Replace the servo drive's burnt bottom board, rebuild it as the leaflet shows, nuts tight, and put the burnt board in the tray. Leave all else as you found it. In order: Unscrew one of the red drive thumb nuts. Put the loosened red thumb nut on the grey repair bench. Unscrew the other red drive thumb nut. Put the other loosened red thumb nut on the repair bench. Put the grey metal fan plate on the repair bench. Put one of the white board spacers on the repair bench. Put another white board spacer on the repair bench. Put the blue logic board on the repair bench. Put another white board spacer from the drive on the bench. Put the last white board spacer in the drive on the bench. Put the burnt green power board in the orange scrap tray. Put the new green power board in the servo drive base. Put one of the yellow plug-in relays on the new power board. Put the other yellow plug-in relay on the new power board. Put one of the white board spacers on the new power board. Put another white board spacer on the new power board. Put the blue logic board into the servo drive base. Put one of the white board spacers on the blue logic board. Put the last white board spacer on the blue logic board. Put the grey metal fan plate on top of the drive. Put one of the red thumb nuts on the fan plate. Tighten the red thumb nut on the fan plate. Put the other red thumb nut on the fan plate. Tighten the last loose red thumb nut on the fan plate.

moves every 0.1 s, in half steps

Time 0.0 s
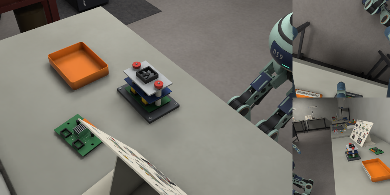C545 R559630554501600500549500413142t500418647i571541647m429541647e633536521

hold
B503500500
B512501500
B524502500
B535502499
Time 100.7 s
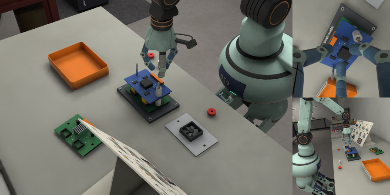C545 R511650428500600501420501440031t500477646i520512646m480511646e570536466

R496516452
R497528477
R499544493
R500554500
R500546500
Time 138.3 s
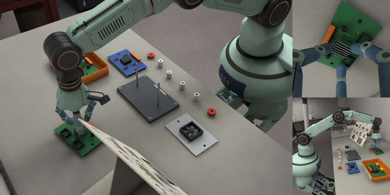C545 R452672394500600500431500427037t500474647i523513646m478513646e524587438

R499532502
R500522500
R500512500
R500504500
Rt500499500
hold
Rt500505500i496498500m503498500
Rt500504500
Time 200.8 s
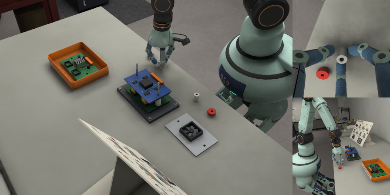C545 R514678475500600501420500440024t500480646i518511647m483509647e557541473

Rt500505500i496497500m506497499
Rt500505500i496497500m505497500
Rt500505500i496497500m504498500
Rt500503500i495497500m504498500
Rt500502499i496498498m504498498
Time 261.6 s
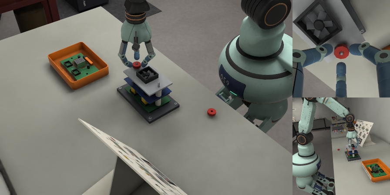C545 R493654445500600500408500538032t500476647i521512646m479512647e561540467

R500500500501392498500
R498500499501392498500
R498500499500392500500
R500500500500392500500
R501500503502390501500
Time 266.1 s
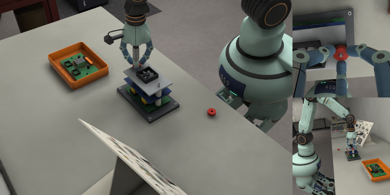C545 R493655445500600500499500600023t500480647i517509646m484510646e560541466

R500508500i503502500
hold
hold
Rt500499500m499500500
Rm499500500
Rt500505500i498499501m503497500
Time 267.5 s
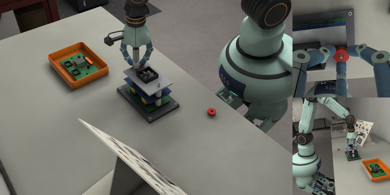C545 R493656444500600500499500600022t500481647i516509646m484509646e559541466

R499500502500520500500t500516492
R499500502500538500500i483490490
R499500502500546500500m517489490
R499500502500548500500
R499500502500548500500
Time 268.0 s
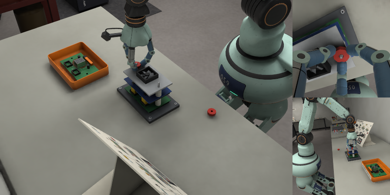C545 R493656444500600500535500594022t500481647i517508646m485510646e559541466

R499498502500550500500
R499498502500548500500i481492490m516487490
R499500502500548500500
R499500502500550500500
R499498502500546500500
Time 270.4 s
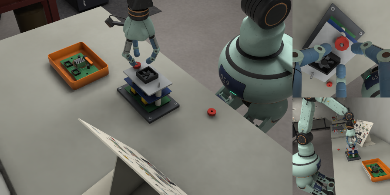C545 R496650443500600500564500577039t500473646i524513646m475514647e565538467

R552490473500410500500
R555498472501400498500
R551502475501400498500
R546502477501400498500
R542502480501400498500
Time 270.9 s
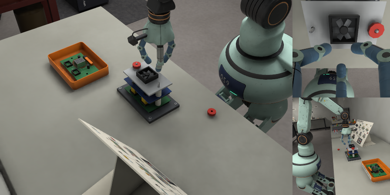C545 R510649436499600501478499598039t500473646i524513646m476514647e573535469

R540504481498402499500
R540506481499402497500
R538506480501400498500
R540506481500398500500
R540506481500400500500
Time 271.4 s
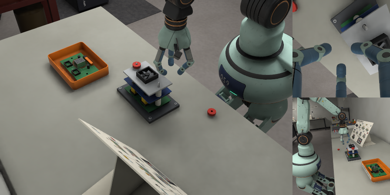C545 R521650431500600500408499538039t500473646i524513646m476514647e578534471

R538508480500400500500
R537510482501400498500
R537510482501400498500
R537510482501400498500
R537510482500400500500
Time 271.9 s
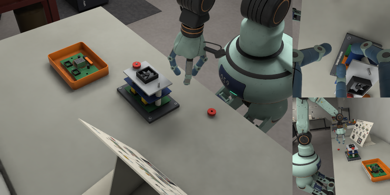C545 R532653426500600501416500447039t500473646i524513646m476514647e580533471

R538512480500402500500
R540514481501402498500
R540516481501400498500
R540520481498402499500
R540524479498402499500
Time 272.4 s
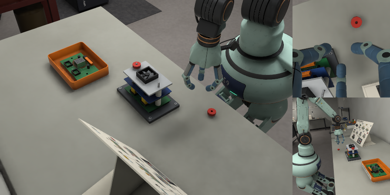C545 R543657421499600500494500400039t500473646i524513646m476514647e580533471

R543528478501402498500
R540538479500404500500
R537548482500412500500
R525548489500436500500
R511540496500466500500
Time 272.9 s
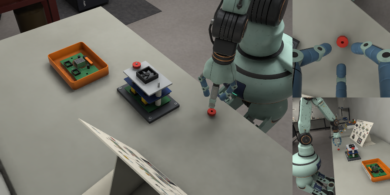C545 R553668416500600500569501428039t500473646i524513646m476514647e576535463

R503524499
R500506500498498499500
R500500500
hold
R500502500
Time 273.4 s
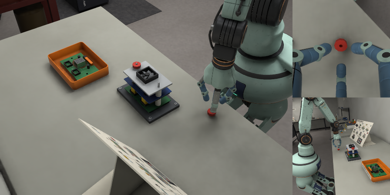C545 R553671416500600500573500432039t500473646i524513646m476514647e575536461

R498514499
R498526499
R498534499
R500534500
R500528500
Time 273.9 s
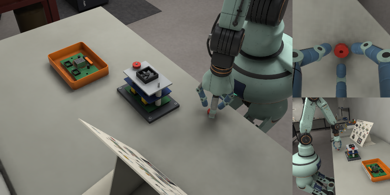C545 R553678416500600500573500432039t500473646i524513646m476514647e571539455

R500518500
hold
R500502500
hold
hold
Rt500504500i496498500m504498500
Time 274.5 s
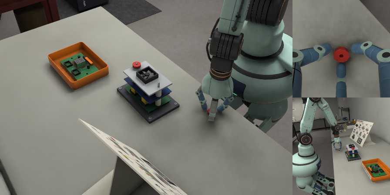C545 R553680416500600500573500432039t500473646i524513646m476514647e570540453

hold
Ri496498500m504497500
Rt500504500i496498500m504497500
Ri496498500m504497500
Rt500504501i496498500m505498500
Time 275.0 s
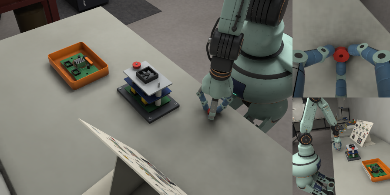C545 R553680416500600500573500432026t500479646i518510647m482510647e570540453

Rt500504501i496498500m505498500
Rt500501500i497498499m503498499
Rt500504497i492496496m508496496
Rt500508495i488493493m512493493
R499490502502498501500t500509495i488493493m512493493
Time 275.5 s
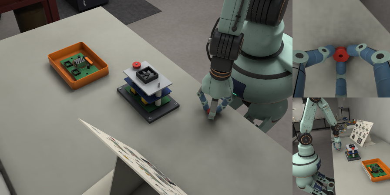C545 R553680416500600500573500432023t500480646i517509646m484509646e570540453

R497468501500494500500
R484446501500482500500
R460428506500464500500i489494495
R439424509500448500500
R426428512502436501500
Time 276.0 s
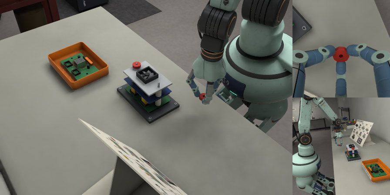C545 R543663417500600499591500458022t500480646i517509646m484509646e575535464

R417436513502430501500
R411442512502428501500
R408450513502430501500
R407456515502434501500
R417468513502448501500
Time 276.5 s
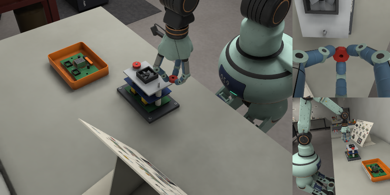C545 R518649421501600500598499520022t500480646i517509646m484509646e574536466

R432482509501464503500
R455500506501480503500
R481516502502492501500
R496518500
R500510500499500502500
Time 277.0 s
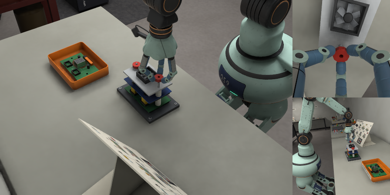C545 R510650422500600501594500533022t500480646i517509646m484509646e568538464

hold
hold
hold
R500502500
R499504497
R499508497
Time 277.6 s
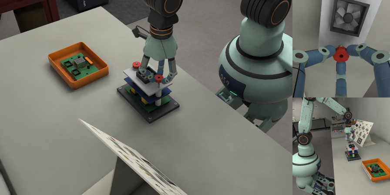C545 R510651421500600500594500533022t500480646i517509646m484509646e568538463

R501510498
R500510500m510493495
R500510500
R500510500
R500510500
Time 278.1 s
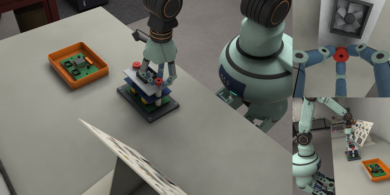C545 R510653421500600500594500533022t500480646i517509646m484509646e567539463

R500510500
R500512500
R500508500
R500504500
hold
hold
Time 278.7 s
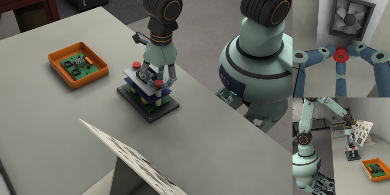C545 R510655421500600500594500533022t500480646i517509646m484509646e566539462

R500504500500544500500
R500504500500590500500
R500504500500606500500
R500504500498606499500
R500504500498606499500
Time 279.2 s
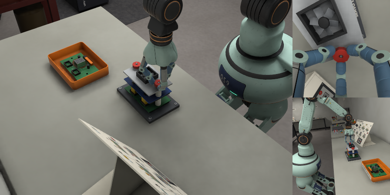C545 R510655421500600500592500462022t500480646i517509646m484509646e566539462

R500504500500608500500
R500504500500608500500
R500504500498608499500
R500504500498608499500
R500504500501608498500
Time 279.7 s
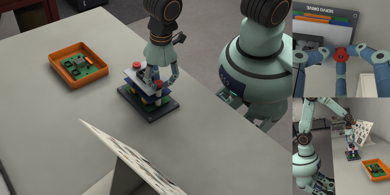C545 R510655421499600500516500401022t500480646i517509646m484509646e566539462

R500504500501608498500
R502504501500608500500i488495495
R502504501500608500500
R502504501498606499500
R502504501498608499500
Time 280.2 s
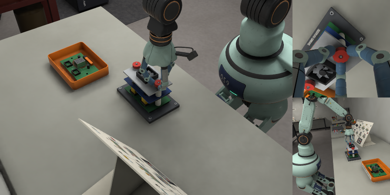C545 R510655421500600500425500434022t500481645i516509646m483509646e566539462

R502504501500608500500
R500504500500608500500
R500504500498608499500
R502504501498606499500
R503504499500610500500
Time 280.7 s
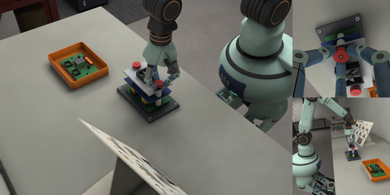C545 R510655421500600500404500529022t500481645i516509646m483509646e566539462

R501502498500610500500
R500502500498608499500
R500504500498608499500
R501504498500608500500
R501502498500608500500
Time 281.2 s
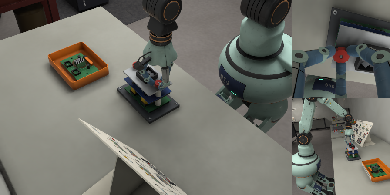C545 R510655421500600500475500597022t500481645i516509646m483509646e566539462

R501504498500608500500
R500504500500608500500
R500502500498600499500
R500504500498562499500
R500504500500524500500
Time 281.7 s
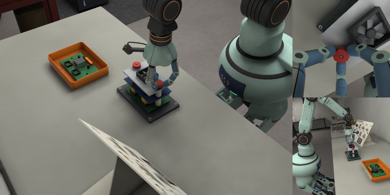C545 R510655421500600500558500582022t500481645i517509646m484509646e566539462

hold
hold
R501502498t500506498i491495496m508494496
R501500498500498500500t500502499i497498499m503498499
R500496500500484500500t500499500i501500500m499501500
R500490500500466500500t500497500i502501500m497502500
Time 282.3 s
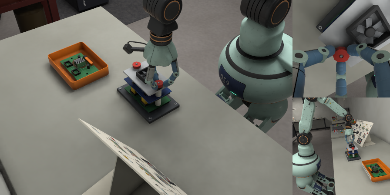C545 R510655421500600500555500583024t500480646i518510647m483509647e566539462

R500488500500434500500
R500490500500406500500
R500496500500394500500t500501500i502501500m498501500
R500500500500390500500t500500501
R500500500500390500500t500499501
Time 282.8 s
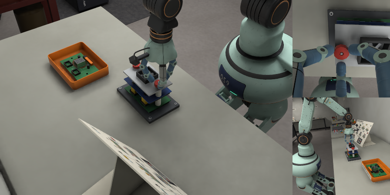C545 R510653421500600500474500597029t500478646i520511647m480511646e567538463

R499500502502390501500i501501500m499501500
R499500502502390501500t500498500
R500500500501392498500
R500500500501392498500
R498500499500390500500
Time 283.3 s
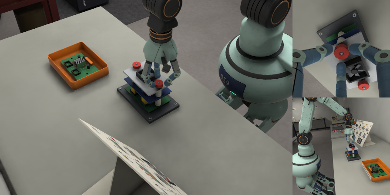C545 R510653422500600500404500526033t500476646i521512647m479512646e567539463

R500500500500390500500
R500500500500392500500
R500500500500392500500
R500500500502392501500
R500500500502392501500
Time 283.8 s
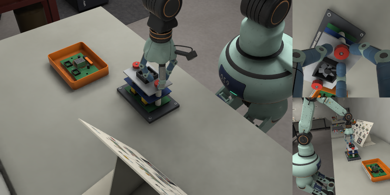C545 R510653422500600500428500431033t500476646i521512647m479512646e567538463

R500500500500390500500
R500500500500392500500
R500500500502390501500
R500500500502390501500
R500500500501390498500
